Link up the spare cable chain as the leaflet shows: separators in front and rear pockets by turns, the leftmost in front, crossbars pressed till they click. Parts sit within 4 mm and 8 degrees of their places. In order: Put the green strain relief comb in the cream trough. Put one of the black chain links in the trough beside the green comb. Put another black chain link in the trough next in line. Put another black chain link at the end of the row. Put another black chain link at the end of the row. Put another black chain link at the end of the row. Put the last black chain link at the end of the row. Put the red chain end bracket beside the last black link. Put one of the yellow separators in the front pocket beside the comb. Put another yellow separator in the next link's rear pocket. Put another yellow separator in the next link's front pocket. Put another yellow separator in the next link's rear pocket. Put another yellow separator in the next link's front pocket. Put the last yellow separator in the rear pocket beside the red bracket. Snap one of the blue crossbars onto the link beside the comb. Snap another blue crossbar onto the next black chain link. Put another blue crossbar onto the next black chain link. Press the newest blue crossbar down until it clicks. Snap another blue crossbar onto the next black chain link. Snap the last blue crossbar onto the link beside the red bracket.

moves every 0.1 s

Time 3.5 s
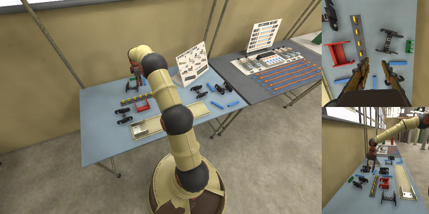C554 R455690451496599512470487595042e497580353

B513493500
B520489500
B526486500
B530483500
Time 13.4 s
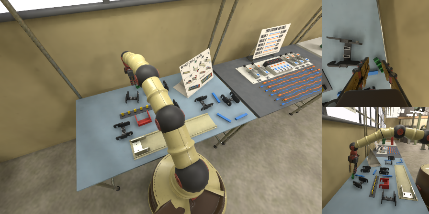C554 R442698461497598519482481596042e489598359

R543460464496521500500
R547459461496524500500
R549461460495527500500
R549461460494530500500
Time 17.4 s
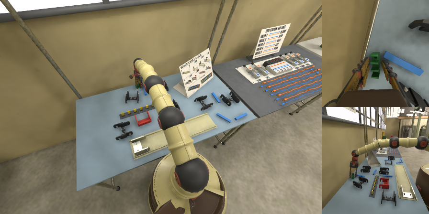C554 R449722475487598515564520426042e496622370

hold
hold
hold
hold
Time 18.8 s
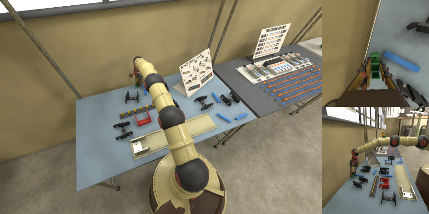C554 R450716474487598515564520426023e496618369

R501451474499494499500
R502459461499492499500
R503472451498490499500
R504485442497488498500
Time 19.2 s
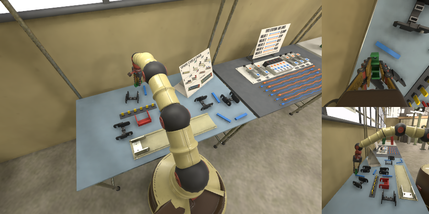C554 R451702459486598513573519434023e497595361

R503491435497486498490
R504496427497484497500
R505498424497482497500
R505498424497481497500
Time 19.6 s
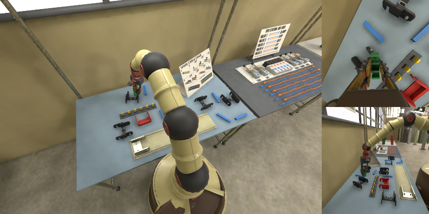C554 R453701434487599509585516449023e499575347

R505499424497480497500
R505499424497479496500
R505499424498479496500
R505498425498479496500
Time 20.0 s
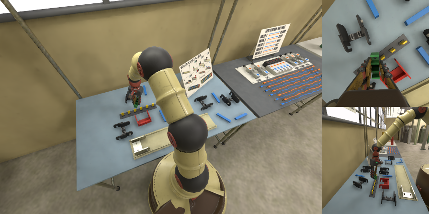C554 R455701401490599504597510478023e500563333

R505499425498479496500
R505498425498479496500
R505499425498479497500
R505499426499480497500
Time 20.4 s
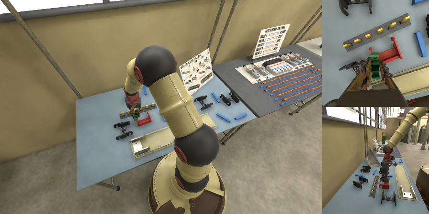C554 R457701372495600501600505506023e501553318

R506499425499482497500
R506499425499483497500
R506499427499484497500
R506501431499486498500
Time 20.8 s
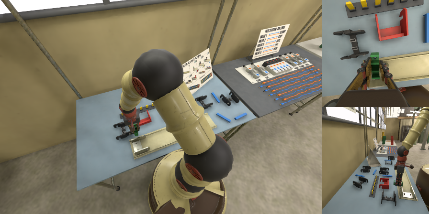C554 R459702343499600501596501529023e503547302

R505503438499490499500
R504506450499493499500
R503510467
R501512483499498500500
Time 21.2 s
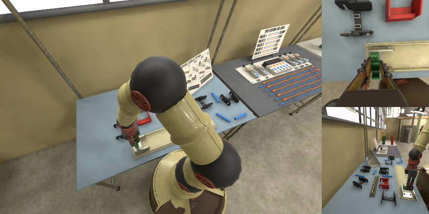C553 R461705326501600501593499537023e503545294

R501507494
R501502498
hold
hold
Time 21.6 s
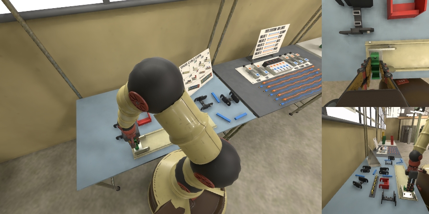C554 R461707324500600501593500537023e502546294

hold
hold
R501498501
R501499502
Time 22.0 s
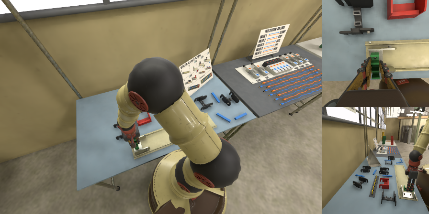C554 R461707325500600501593500537023e502546294

R501499502
hold
hold
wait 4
R502499500
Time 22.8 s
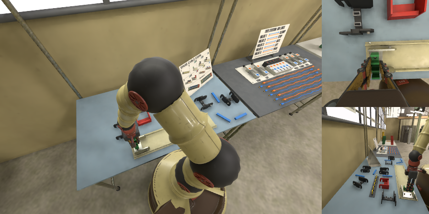C554 R461707325500600501593500537023e502546294

R503501499499500501500
R503502499499501502500
R502504499
R501504499
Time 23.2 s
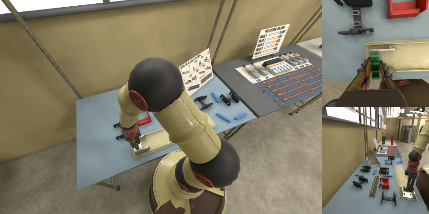C554 R461708325499600500593501536023e501547295

R501505499
R501504500
R501504500
R501504500
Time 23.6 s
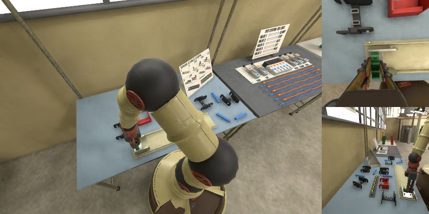C554 R461710325499600500593501536023e500548296

R502505499
R502505499
R501505500
R501504500
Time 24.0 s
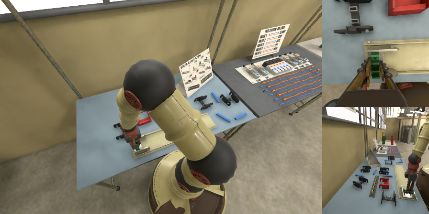C554 R461713325499600500593501536023e498550297

R501504500
R501504500
R501505500
R501505500
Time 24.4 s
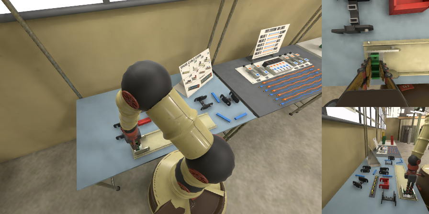C554 R461716325499600500593501536023e496551299

R501505500
R502504499
R502504499
R502504499
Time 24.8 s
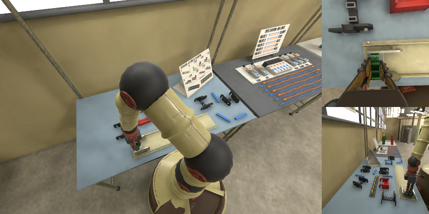C554 R461718325499600500593501536023e495553300

R501505500
R501505500
R501503500
hold
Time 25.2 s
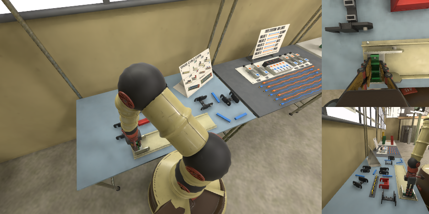C554 R461720325499600500593501536023e494554301

hold
R501498500
hold
hold
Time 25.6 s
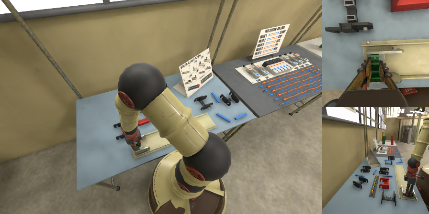C554 R461720325499600500593501536023e494554301

hold
R502499500500500500515
hold
hold
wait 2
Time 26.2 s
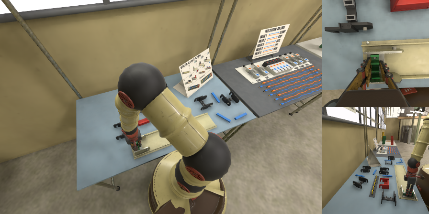C554 R461720325499600500593501536029e494554301

hold
R501498499
hold
hold
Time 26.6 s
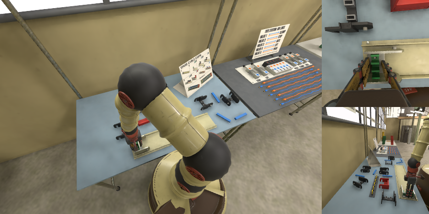C554 R461720325499600500593501536038e494554301

R501491500
R501480501
R501464501
R501451500500499500540
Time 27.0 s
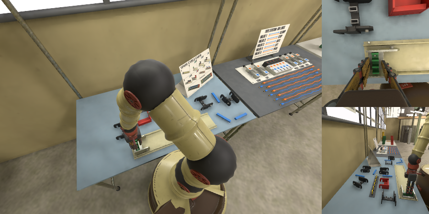C554 R461711325498600500593501536038e499550297

R492453508500493500540
R481467519499483500540
R474485527499474499540
R474497527500468499540
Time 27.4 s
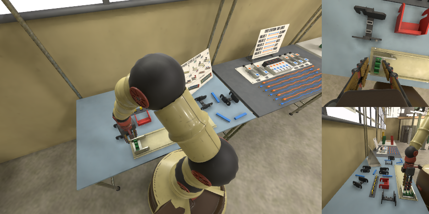C553 R453700332499600499581502559048e502545295

R478502522500466499540
R482503518501465500540
R484503517501465500540
R484504517501465501540
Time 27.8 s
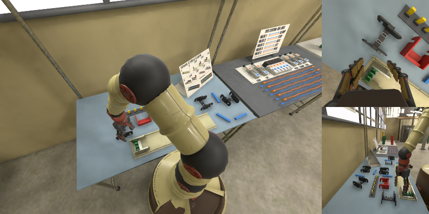C554 R445701340500600499543501590083e496548300

R483504518500466501540
R483505518500466501537
R482506519501466500500
R481507519501466500500
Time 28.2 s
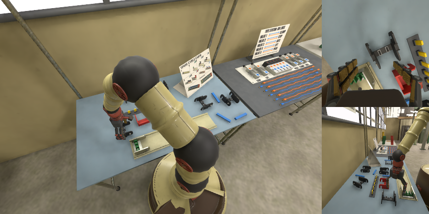C554 R438704347501600499496501600118e490553305

R481507518501470501500
R483508517500474501500
R487510515501482501500
R490511512501490501500
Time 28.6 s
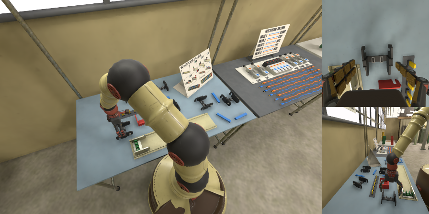C554 R431709354500600500465500594124e484558311

R494508506501496501500
R498502502
hold
hold
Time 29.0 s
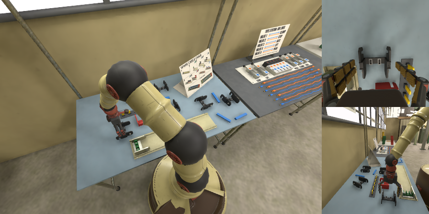C554 R430710355500600500463500593124e483560312

hold
hold
R501505500
R501512499
R502518498
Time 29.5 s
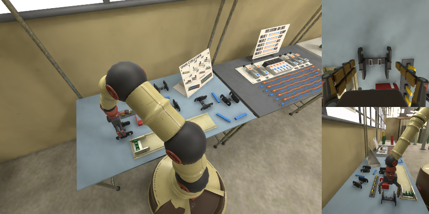C554 R430713355500600500463500593124e481562313

R501518499500501500500
R502515499
R501510500
R501504500
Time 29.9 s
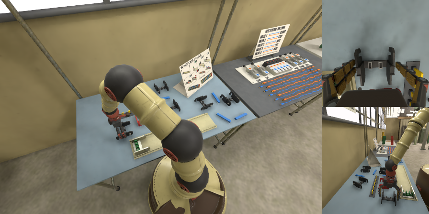C554 R430720354500600500464500593124e479566315

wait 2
R502498500500500500477
hold
R501499500
hold
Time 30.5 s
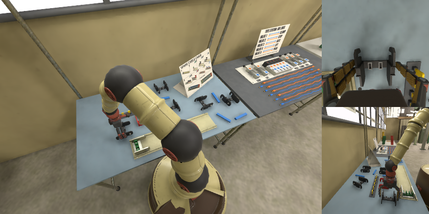C554 R430720355500600500464500593124e478566315

hold
hold
hold
hold
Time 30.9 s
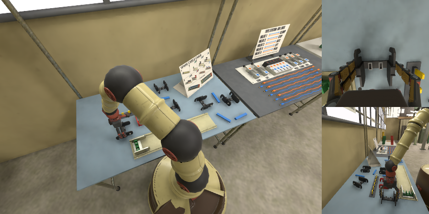C554 R430720355500600500464500593110e478566315

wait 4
R502498499
hold
hold
hold
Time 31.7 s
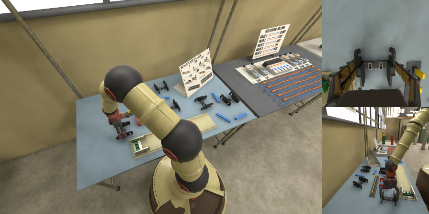C554 R430720354500600500464500593109e478566315

R502486500
R503474499
R511459496
R523455490
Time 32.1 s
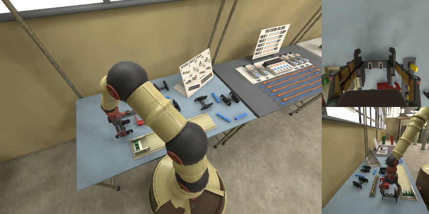C554 R433710353500600500464500593109e483560312

R539460484
R554472478
R563486474499499499500
R564494473
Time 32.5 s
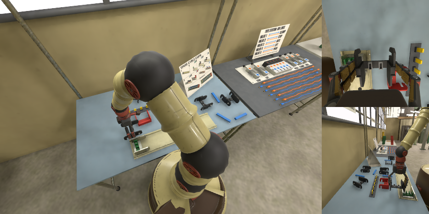C554 R453700345499600500463499593109e498548302

R563499473
R561500474
R554502477
R545505481
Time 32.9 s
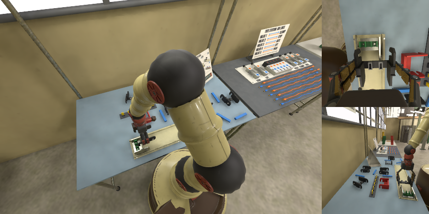C554 R473700336499600500463500593109e511543295

R530510488500500499500
R518512494
R508509497
hold
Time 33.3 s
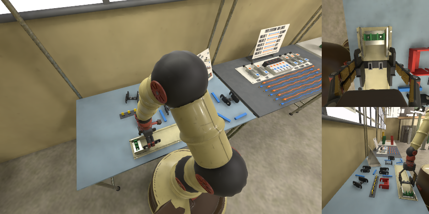C554 R481705333500600500463500593109e513544295

hold
hold
hold
hold
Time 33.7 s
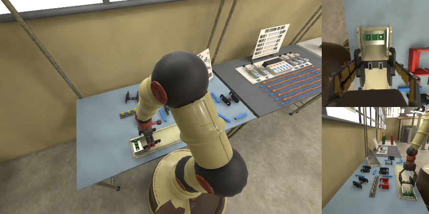C554 R481705333500600500463500593109e513544295

hold
hold
R501499500
R501500500500501500500
R501502499
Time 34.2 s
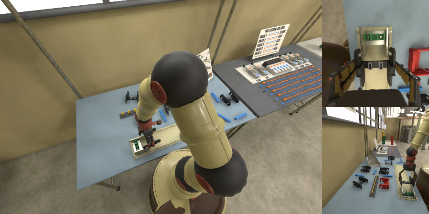C554 R481705333500600500463500593109e513544295

R501503499
R501504500
R502504500
R502505500
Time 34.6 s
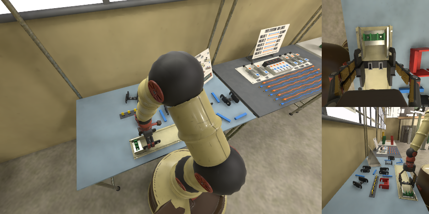C554 R481707333500600500463500593109e511545297

R501504499
R501504500
R501504500
R501505500
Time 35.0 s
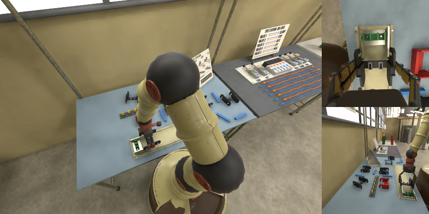C554 R481710333500600500463500593109e510546299

R501505500
R501504499
R502504499
R502504499
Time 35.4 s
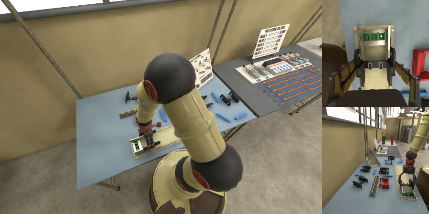C554 R481712333500600500463500593109e509548300

R502505500
R501505500
R501504500
R501504500
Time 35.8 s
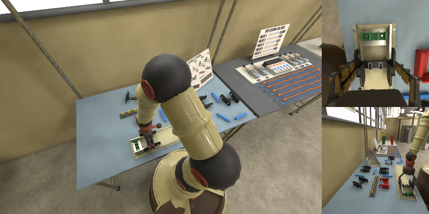C554 R482715333500600500463500593109e507549302

R501504500
R501505500
R501504500
R501504499
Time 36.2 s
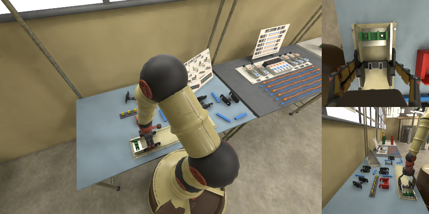C554 R481718333500600500463500593109e506551304

R501504499
R502504499
hold
hold
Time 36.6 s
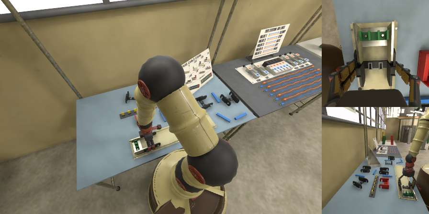C554 R482719333500600500463500593109e505552305

R501499500
hold
R501499500500500500513
hold
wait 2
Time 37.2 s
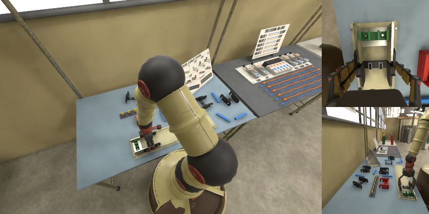C554 R481719333500600500463500593114e505552305

hold
hold
hold
R501489500
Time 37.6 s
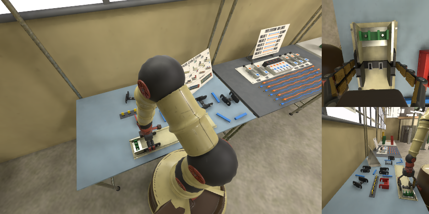C554 R482719333501600500463500593123e505552305

R501476501
R496466513500498500500
R490465528500495500500
R481474548500489500500
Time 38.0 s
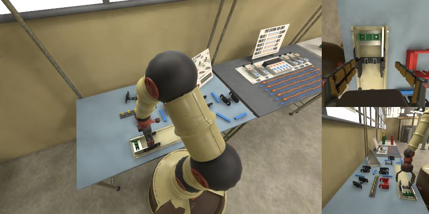C553 R479708338500600500460500592123e509546301

R475486561500484500500
R472496568500479500500
R472499569500476500500
R473499568501473500500
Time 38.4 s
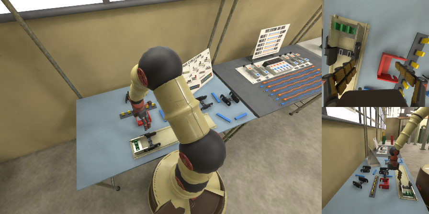C554 R469705363501600499437501578123e504551313

R473499567501472500500
R473500567501471501500
R472500568501470501500
R472500569501471501500
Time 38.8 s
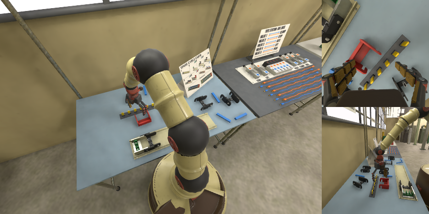C554 R456706393501600499409501542123e497562328

R472500568501472501500
R472500567501475501500
R473500566502477501500
R475502560502481501500
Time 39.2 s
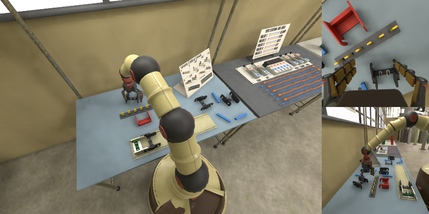C554 R444706420501600499400501508123e490577343

R479504551502486501500
R485507537501492501500
R490508524501496501500
R495507511
